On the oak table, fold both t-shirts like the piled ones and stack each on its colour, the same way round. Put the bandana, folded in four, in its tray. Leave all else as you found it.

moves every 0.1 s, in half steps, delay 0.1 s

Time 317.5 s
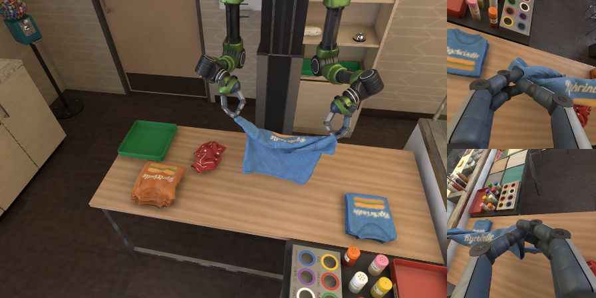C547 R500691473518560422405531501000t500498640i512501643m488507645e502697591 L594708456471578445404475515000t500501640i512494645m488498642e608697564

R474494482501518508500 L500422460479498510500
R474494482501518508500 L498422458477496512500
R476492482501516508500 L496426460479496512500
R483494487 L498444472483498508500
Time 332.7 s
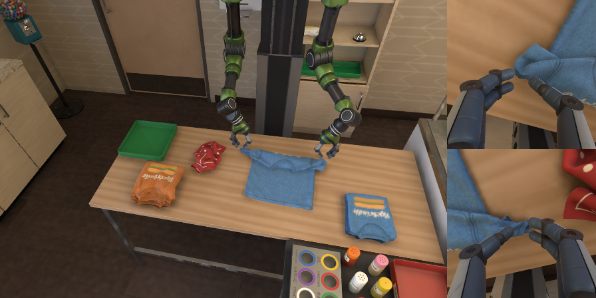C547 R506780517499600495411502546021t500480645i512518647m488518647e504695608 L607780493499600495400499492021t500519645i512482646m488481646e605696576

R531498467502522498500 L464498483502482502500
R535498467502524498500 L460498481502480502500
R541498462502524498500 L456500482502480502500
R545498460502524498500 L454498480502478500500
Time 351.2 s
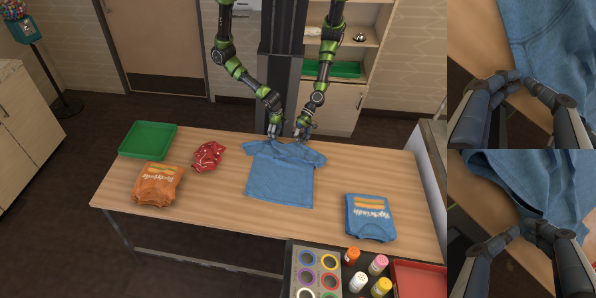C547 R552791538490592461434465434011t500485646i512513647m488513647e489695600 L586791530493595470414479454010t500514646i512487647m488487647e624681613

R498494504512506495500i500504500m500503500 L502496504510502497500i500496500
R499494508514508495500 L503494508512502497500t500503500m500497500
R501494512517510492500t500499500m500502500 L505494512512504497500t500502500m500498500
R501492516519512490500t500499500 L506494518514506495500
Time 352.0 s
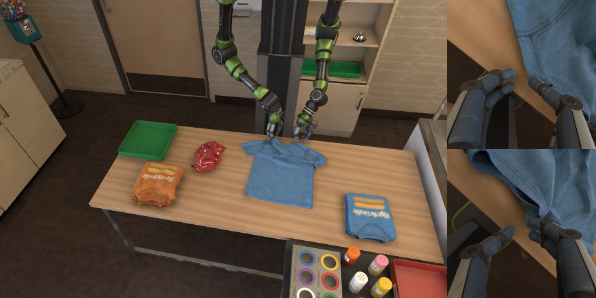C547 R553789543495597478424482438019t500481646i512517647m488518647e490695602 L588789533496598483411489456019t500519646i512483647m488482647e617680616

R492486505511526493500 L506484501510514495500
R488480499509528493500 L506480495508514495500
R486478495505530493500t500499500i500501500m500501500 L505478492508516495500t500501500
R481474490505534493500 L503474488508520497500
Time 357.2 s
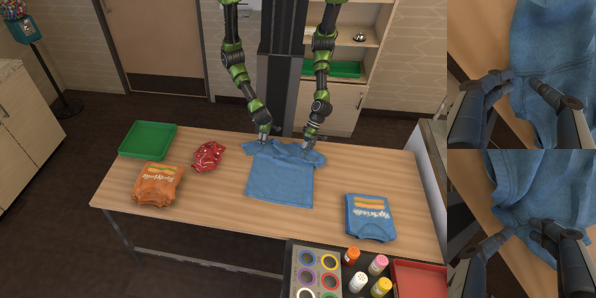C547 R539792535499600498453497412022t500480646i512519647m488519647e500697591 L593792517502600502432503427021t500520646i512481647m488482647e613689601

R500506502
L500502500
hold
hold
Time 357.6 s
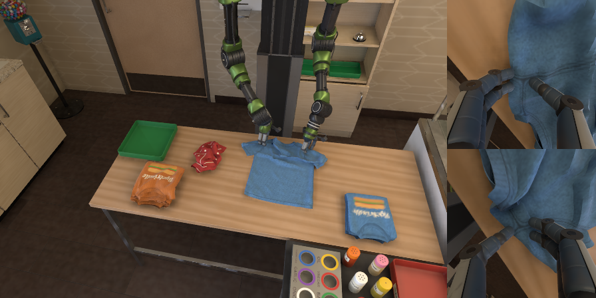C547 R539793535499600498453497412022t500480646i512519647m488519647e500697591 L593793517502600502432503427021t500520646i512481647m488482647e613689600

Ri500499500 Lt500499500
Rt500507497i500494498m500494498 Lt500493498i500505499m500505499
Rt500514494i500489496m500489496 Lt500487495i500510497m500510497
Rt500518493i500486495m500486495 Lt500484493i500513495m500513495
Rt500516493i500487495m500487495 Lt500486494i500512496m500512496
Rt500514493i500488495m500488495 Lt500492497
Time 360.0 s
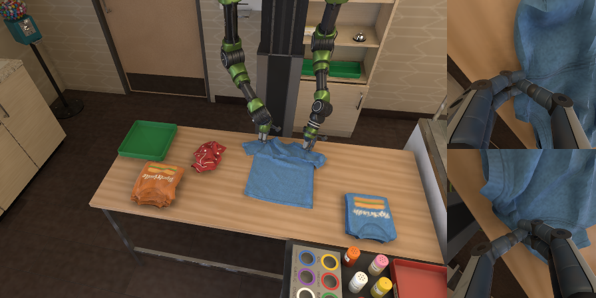C547 R538791536499600496453496412000t500500640i512503643m488501643e499697593 L594791517501600499431500428000t500500639i512498643m488497643e612688603

R489482513492500501500 L509482515488504503500m500516491
R489486515492500503500 L509486513490504503500i500515492
R491492515492500503500 L509492513492504503500
R489496515490500503500 L507494509492502503500
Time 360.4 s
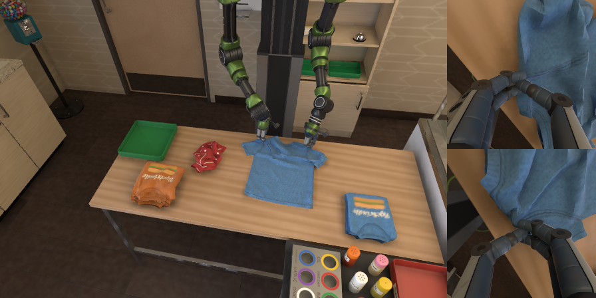C547 R536789537498600492453492412000t500500640i512503643m488501643e498696597 L595789519499600494430495429000t500500639i512498643m488497643e610686606

R491498515490500503500 Lm500516491
R491500515490500501500 L502498504
R493500513
R497500506496500500500
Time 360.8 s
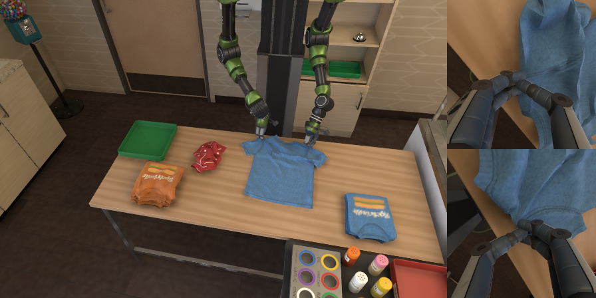C547 R535789539497599487453487413000t500500640i512503643m488501643e495696602 L596788520498600491429493430000t500500639i512498643m488497643e607685608

hold
hold
hold
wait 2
R498500502498500500500 L502500502500500498500
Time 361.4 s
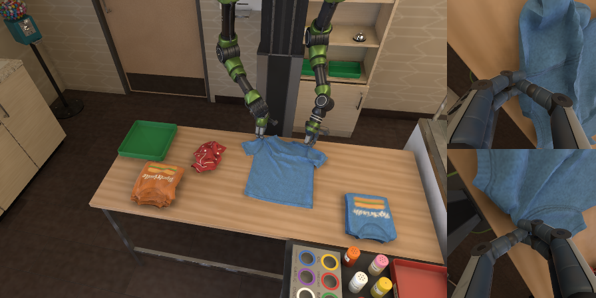C547 R535789540496599486453486413000t500500640i512503643m488501643e494696603 L596788520498600491429493430000t500500639i512498643m488497643e607685608

R496502504 L504502504501498494500
R497502506496500500500 L504502504501498492500
R497502506 L505502506503498492500
R497502506496498500500 L505502506503498492500
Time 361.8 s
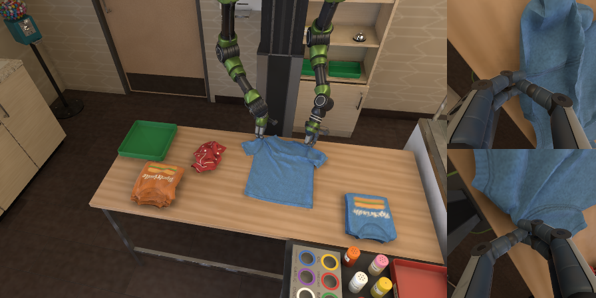C547 R534789540496599485453485413000t500500640i512503643m488501643e494695604 L596789521501600492430495429000t500500639i512498643m488497643e608685609

R497502506496498500500 L505502506501498492500
R497502506496500500500 L505502506501498492500
R497502506494500503500 L505502506501498492500
R499502506 L507502505501498492500
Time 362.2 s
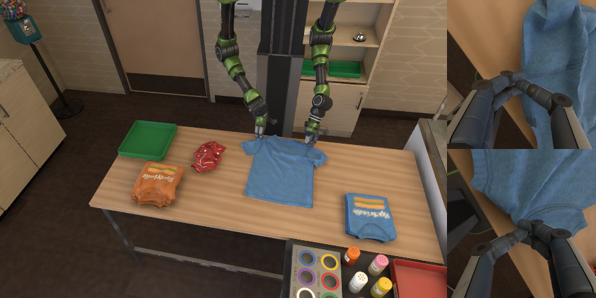C547 R534789541496598483454483413000t500500640i512503643m488501643e493695606 L597789521506600493430499428000t500500639i512498643m488497643e612685609

R499502506494500501500 L507502507501498492500
R499502506496500500500 L507502507503498492500
R497502506496500500500 L505502510503498494500
R497504506494500501500 L505504510503498494500
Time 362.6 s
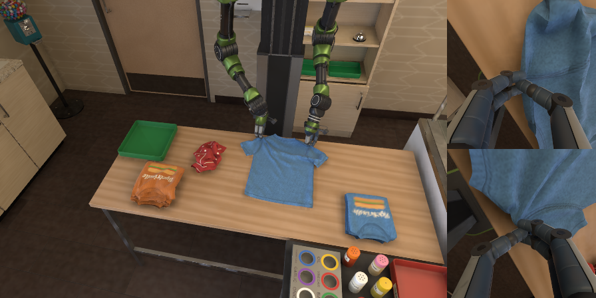C547 R533790542495598480454480414000t500500640i512503643m488501643e492695607 L598790523510599495431503428000t500500639i512498643m488497643e615685609

R497504508 L507504509501498494500
R497504508494500503500 L507504509501498492500
R499502506494500503500 L507502509
R498502504 L505502508
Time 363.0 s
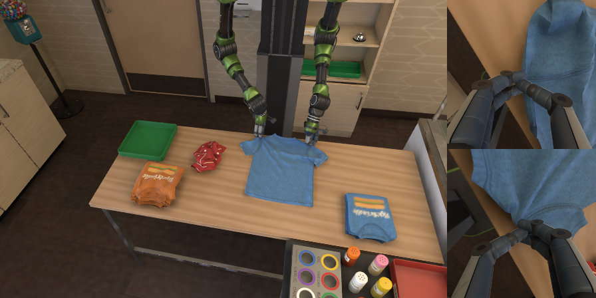C547 R533790543495597477454478414000t500500640i512503643m488501643e491694608 L599790524514599496432506427000t500500639i512498643m488497643e617685609

hold
L500500502500500498500
L500500502
hold
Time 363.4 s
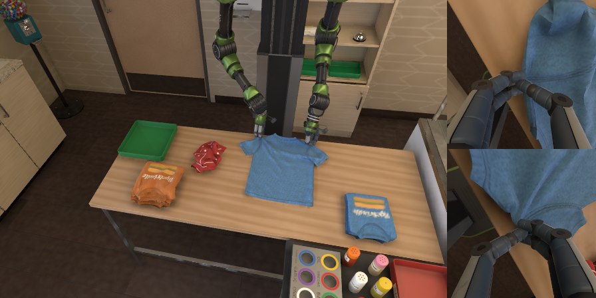C547 R533790543494597476454476414000t500500640i512503643m488501643e490694609 L600790525515599496432507427000t500500639i512498643m488497643e618684609

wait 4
R500500502
R500502504i500483491 L500502502t500485491i500513493m500515492
Rt500511494i500488495m500490495 L500502504t500490495i500509496m500510495
Rt500497501i500501500m500502500 Lt500493497i500506497m500508497
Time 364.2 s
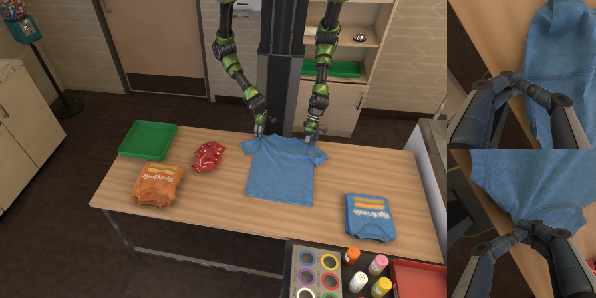C547 R533790544494597476454476414000t500500640i512503643m488501643e490694609 L600790525515599496432507427000t500500639i512498643m488497643e619684609

R500500504502500500500t500488505i500509503m500510503 L502500504t500497500i500503499m500504499
Rt500486505i500511503m500511503 Lt500507503i500495501m500496501
R498498502504500498500t500487504i500510502m500511502 L502498504t500515505i500489503m500489503
R498498502 L502498504t500512504i500491502m500491502
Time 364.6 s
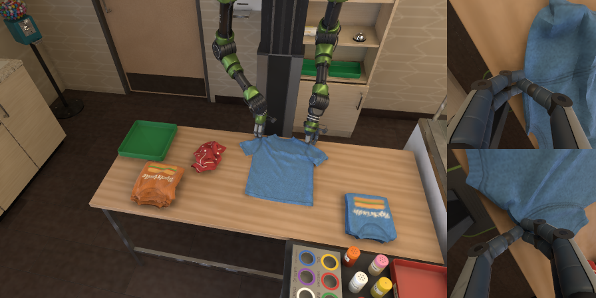C547 R533791544494597477454477414005t500489644i512511646m488511646e490694609 L600791525515599496432507427000t500503642i512495644m488495645e618684609

R498498502504500498500t500495500i500505500m500505500 L503498506t500512503i500490502m500490502
R498498504504500500500t500496500 L505498506t500506501i500494501
R499496506506502499500 L505498506502500500500t500504500i500496500m500496500
R499496508506504499500m500502500 L507496507t500502500i500498500m500498500
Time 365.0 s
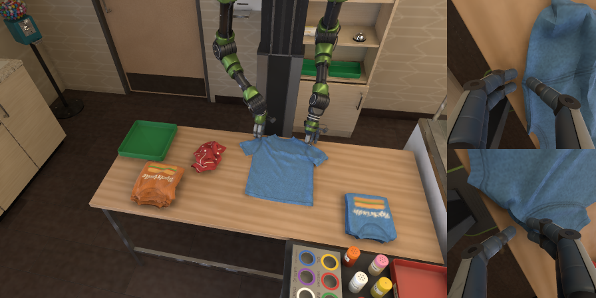C547 R533790545495598479454479414017t500483645i512516646m488516646e490694609 L600790526515599496432507427015t500517645i512485647m488485647e618684610

R499492510508506497500i500501500 L507492509502500498500
R499490512508508495500 L507490509i500499500m500499500
R499486512508512495500 L507486509502500496500
R497484510508514495500 L505484508
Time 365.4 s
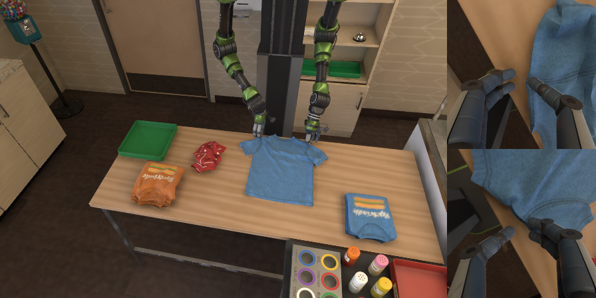C547 R533789546496598483451483415020t500481645i512518646m488518646e490694610 L601789527516599497432509427019t500518645i512483646m488483647e617683612

R495482507508516497500 L502482504
R492480501508516497500 L500480498500502500500
R488478495506518495500 L497478490500504500500
R485474489506520495500 L493474485500506500500
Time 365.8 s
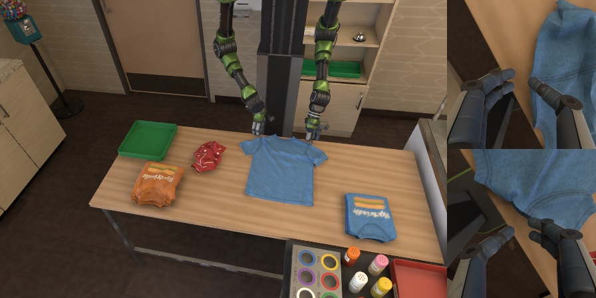C547 R532787547497599487444487418020t500481645i512518646m488518646e491694611 L602787528517598497432510427019t500518645i512482646m488482647e618682613

R479470488506524495500 L490470479500508500500
R476466482504526498500 L488466473498510500500
R472462478504530498500 L485462467498512500500
R470458475504532498500 L483458461498512500500
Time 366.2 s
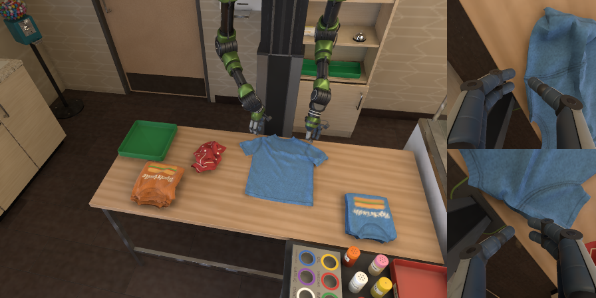C547 R529782545498599490433491426020t500481645i512518646m488518646e493693614 L600782524517598496429509430019t500518645i512482646m488482647e618682612

R467456471504534496500 L480454456498514500500
R467456471504532496500 L478456456496514500500
R476468476502524498500 L483466465
R485482487 L490480481498506500500
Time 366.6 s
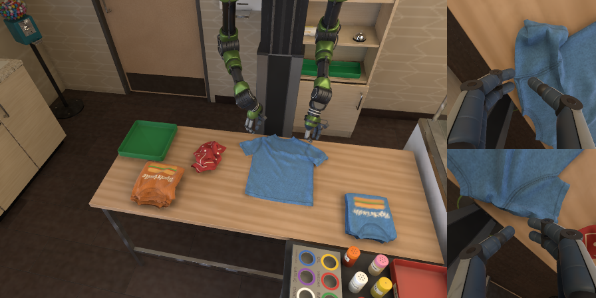C547 R524776541499600492422494438020t500481645i512518646m488518646e496693615 L598776519517598494425509435019t500518645i512482646m488482647e619684610

L495492492
hold
hold
hold
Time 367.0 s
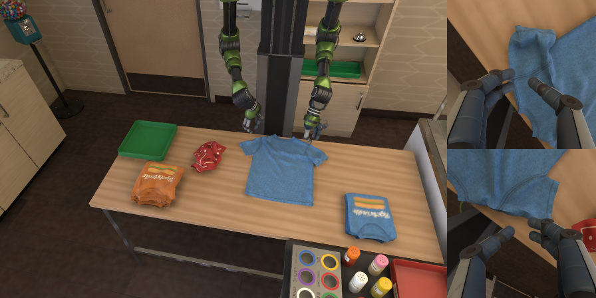C547 R522773540498600493418495442020t500481645i512518646m488518646e497693615 L596773516516598492423508437019t500518645i512482646m488482647e619684609

B500502497
B501507486
B503514471
B506520456
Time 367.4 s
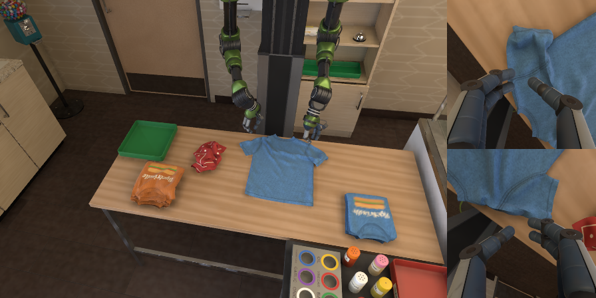C547 R522773540498600493417495445020t500481645i512518646m488518646e499693616 L595773515516598492421508439019t500518645i512482646m488482647e621684608

B507526444
B508530435
B509532430
B510533428
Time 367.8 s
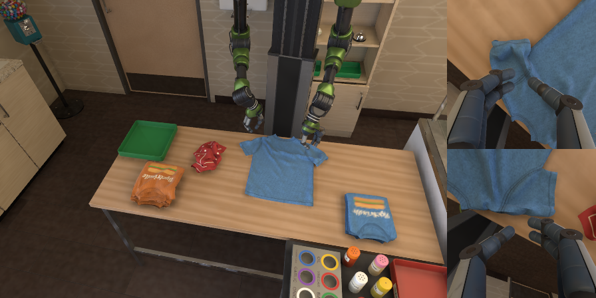C547 R524773541497600493409494460020t500481645i512518646m488518646e512693620 L592773503514598489412508453019t500518645i512482646m488482647e631684593

B509532430
B508529435
B507525444
B505520456
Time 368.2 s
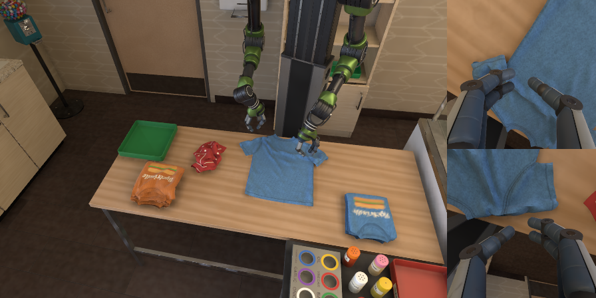C547 R526773542495600495402494481020t500481645i512518646m488518646e533693622 L583773490512598487404508474019t500518645i512482646m488482647e642684566

B503514471
B501506486
hold
hold
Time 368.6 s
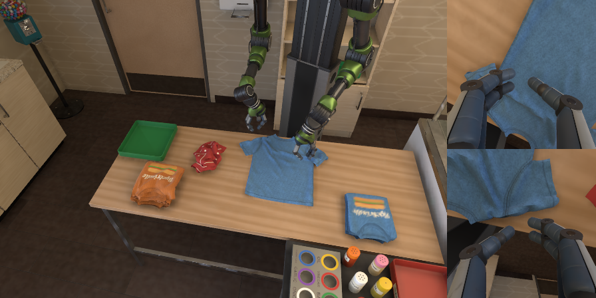C547 R526773542495600495401494486020t500481645i512518646m488518646e538693621 L581774487511598486402508479019t500518645i512482646m488482647e644684560

hold
hold
hold
R501500494502500500500 L491500487502504500500
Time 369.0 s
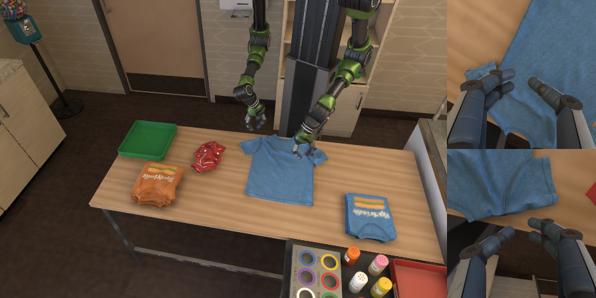C547 R526773543495600495401494486020t500481645i512518646m488518646e538693622 L580773488511598486403508479019t500518645i512482646m488482647e643684560

R499500490502500498500 L480498476502508500500
R495500488 L469496469504512500500
R493500489504502498500 L465494465504514500500
R493502489504502498500 L463494465504514502500
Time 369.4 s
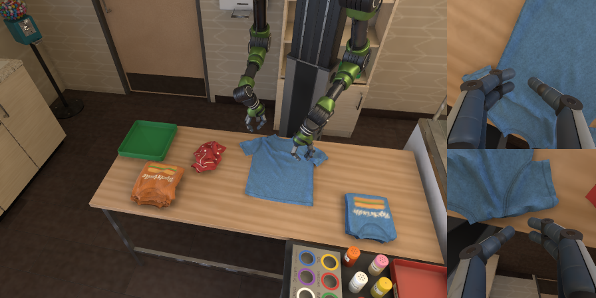C547 R525774542496600495401495486020t500481645i512518646m488518646e538693620 L578773485511599487402508483019t500518645i512482646m488482647e641686558

R493502487504502498500 L461496463504512502500
R495502486 L459496464504512502500
R495502488502500498500 L459498465504512502500
R493502489502500498500 L457498468504512502500
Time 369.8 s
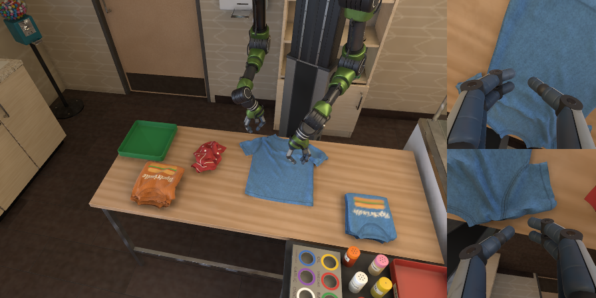C547 R524774540497600497401497487020t500481645i512518646m488518646e537694617 L571773479509599488401508490019t500518645i512482646m488482647e635690553

R491502489502500496500 L457498468504512502500
R491502489504502498500 L455498470504512502500
R491504491 L453496470504512502500t500499500m500501500
R491504489502502498500 L453498470504512502500t500499500i500501500
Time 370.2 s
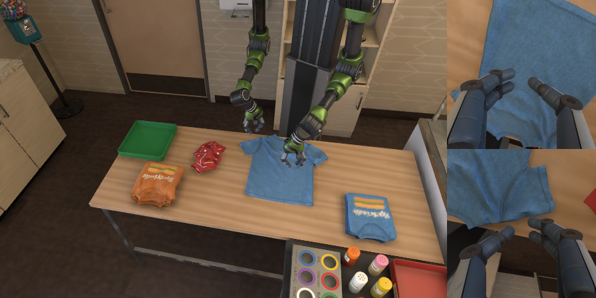C547 R523774538499600499401499487020t500481645i512518646m488518646e536695614 L564772474508599490400508497019t500518645i512482646m488482647e630693546

R491504491 L451498470504512502500t500500501
R493504491502500498500 L451498470504510502500t500501500
R491504491 L451498472504510502500
R491504491 L451498472504510502500
